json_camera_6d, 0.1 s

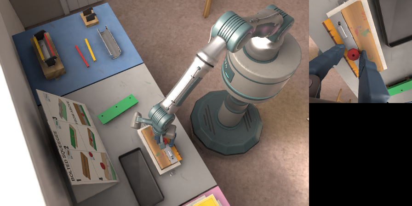R 24 164 1270, -1 47 88, -97 -20 10, 42. Base. Camera 2111, 1 -47 -88
{"arm": {"position": [0.024, 0.164, 1.270], "rotation": [-0.225, 0.858, -0.461, -0.974, -0.203, 0.097], "gripper": 0.042}, "base": [0.000, 0.000, 0.000]}

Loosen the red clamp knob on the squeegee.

{"arm": {"position": [0.027, 0.164, 1.271], "rotation": [-0.276, 0.847, -0.454, -0.961, -0.248, 0.121], "gripper": 0.002}, "base": [0.000, 0.000, 0.000]}
